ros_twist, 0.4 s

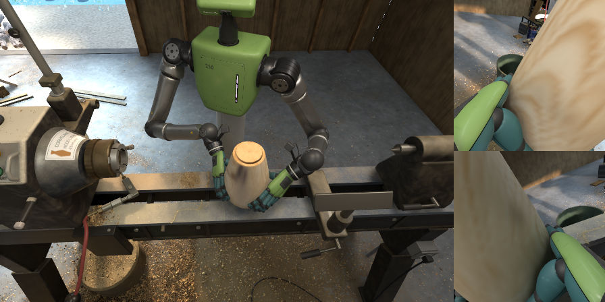R 390 182 56, -2 82 -57, 100 -2 -5, 96, tips 14 -38 105, 21 133 105, 4 131 108, -13 131 104, -31 124 85. L 390 245 64, -8 -76 -64, -99 2 11, 96, tips 15 37 105, 20 -133 104, 4 -131 108, -13 -131 104, -31 -124 85. Camera 870 318 812, -61 -24 -76, -37 93 1

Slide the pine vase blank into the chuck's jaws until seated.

right_twist: {linear: {x: 0.006, y: -0.008, z: 0.124}, angular: {x: 0.05, y: -0.05, z: -0.03}}
right_gripper: {position: 0.096}
right_thumb: {thumb_x: -0.003, thumb_y: 0.000, thumb_z: 0.002}
right_index: {index_x: -0.002, index_y: -0.004, index_z: 0.002}
right_middle: {middle_x: 0.000, middle_y: 0.000, middle_z: 0.000}
right_ring: {ring_x: 0.000, ring_y: 0.000, ring_z: 0.000}
right_little: {little_x: 0.000, little_y: 0.000, little_z: 0.000}
left_twist: {linear: {x: 0.007, y: -0.013, z: 0.125}, angular: {x: 0.04, y: -0.05, z: -0.04}}
left_gripper: {position: 0.096}
left_thumb: {thumb_x: -0.003, thumb_y: 0.000, thumb_z: 0.000}
left_index: {index_x: 0.000, index_y: 0.008, index_z: 0.003}
left_middle: {middle_x: 0.000, middle_y: 0.000, middle_z: 0.000}
left_ring: {ring_x: 0.000, ring_y: 0.000, ring_z: 0.000}
left_little: {little_x: 0.000, little_y: 0.000, little_z: 0.000}
